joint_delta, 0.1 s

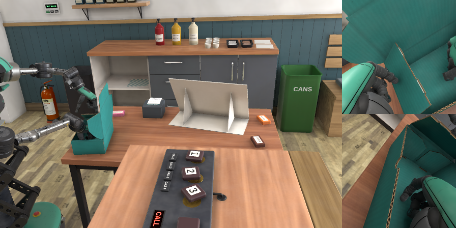R joints 73 37 -83 92 84 -47 -24, 501 -19 12, 1 0 -100, 30 96 1, 41, tips 14 8 118, 15 86 119, 6 43 74, -10 40 66, -21 39 60. L joints 73 53 -67 112 63 -74 52, 503 136 124, -19 -15 -97, -98 12 18, 67, tips 15 12 123, 15 -97 126, 6 -44 74, -10 -40 66, -21 -39 60. Torso joints 240. Base. Camera 831 -1430 814, 7 90 -43, 99 -10 -5

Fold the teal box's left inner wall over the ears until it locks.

R491490492479500500489506t499499501i500508501m500500499r499500500l500501500 L501495499491502500496499i501503500m500500500r500500500l500500500 T499 B500500500
